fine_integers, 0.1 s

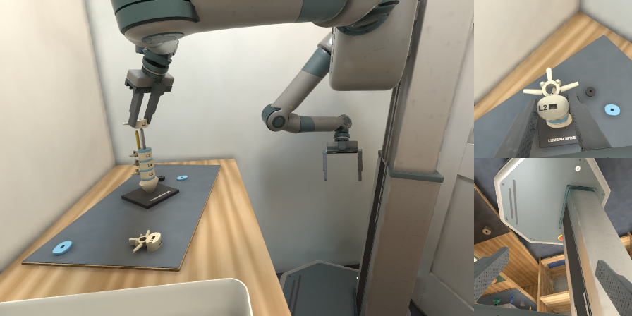R 45 -220 767, -10 52 -85, -99 0 12, 128. L 680 276 1075, 53 -9 -84, -18 -98 0, 44. Base. Camera 111 863 1192, 36 -88 -31, -93 -37 -2
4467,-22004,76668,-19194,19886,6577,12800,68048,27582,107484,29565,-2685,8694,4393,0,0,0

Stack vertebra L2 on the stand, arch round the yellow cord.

4452,-21988,76668,-19193,19886,6580,12800,67996,27545,106850,29565,-2688,8699,3405,3,-5,5
